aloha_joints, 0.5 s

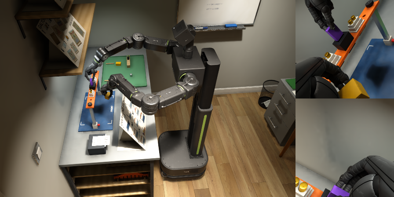R joints 105 11 -104 52 91 -54 54, 717 -25 315, 2 28 -96, 100 -6 0, 10, tips 13 28 104, 21 50 106, 5 51 105, -9 36 47, -18 35 43. L joints 97 37 -92 93 76 -60 34, 602 90 263, 0 -1 -100, -89 46 0, 25, tips 13 -19 105, 20 -56 105, 5 -56 106, -9 -36 47, -18 -35 42. Torso joints 759. Base. Camera 407 1322 1386, -5 -72 -69, -100 8 -2
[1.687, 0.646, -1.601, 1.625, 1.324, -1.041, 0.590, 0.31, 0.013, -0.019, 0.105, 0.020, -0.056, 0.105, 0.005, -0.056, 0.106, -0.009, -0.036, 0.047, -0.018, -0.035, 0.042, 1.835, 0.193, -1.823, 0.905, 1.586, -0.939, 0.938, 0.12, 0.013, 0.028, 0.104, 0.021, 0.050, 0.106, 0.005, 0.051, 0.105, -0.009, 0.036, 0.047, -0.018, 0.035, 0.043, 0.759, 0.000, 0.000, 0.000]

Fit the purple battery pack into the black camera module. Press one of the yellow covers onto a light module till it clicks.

[1.687, 0.646, -1.601, 1.625, 1.324, -1.042, 0.590, 0.12, 0.014, -0.031, 0.102, 0.019, -0.050, 0.104, 0.005, -0.052, 0.104, -0.009, -0.036, 0.047, -0.018, -0.035, 0.043, 1.821, 0.200, -1.829, 0.921, 1.570, -0.922, 0.956, 0.00, 0.013, 0.038, 0.101, 0.019, 0.045, 0.104, 0.005, 0.046, 0.103, -0.009, 0.036, 0.047, -0.018, 0.035, 0.043, 0.759, 0.000, 0.000, 0.000]
